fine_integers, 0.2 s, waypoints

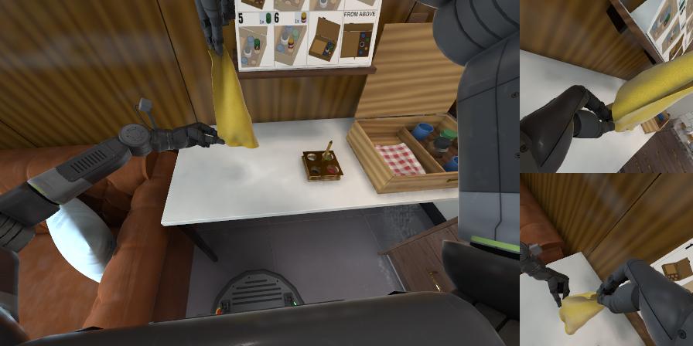R 520 42 452, 0 0 -100, 90 43 0, 0, tips 15 38 125, 24 47 125, 7 50 126, -10 43 56, -22 42 51. L 511 75 207, -30 -93 -22, -94 25 22, 0, tips 15 -39 126, 25 -50 126, 8 -50 127, -9 -41 58, -21 -41 52. Base. Camera 86 -5 583, 60 -6 -80, -9 -100 0
51992,4207,45219,-16797,-26526,-55,0,1533,3775,12547,2357,4677,12453,666,5038,12613,-1026,4321,5592,-2211,4188,5082,51133,7545,20743,12551,-13604,7309,0,1464,-3892,12593,2452,-4976,12558,765,-4982,12727,-943,-4070,5762,-2128,-4057,5169,0,0,0

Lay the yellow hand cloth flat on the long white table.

51491,3750,44744,-16755,-26458,29,0,2027,8003,10176,1673,2867,11455,403,3056,11325,-1077,4275,5545,-2164,4161,5131,50659,7779,21029,12721,-13745,6946,54,1566,-5258,12190,2263,-4428,12372,599,-4194,12329,-1044,-4137,5694,-2098,-4064,5152,3,-6,-1
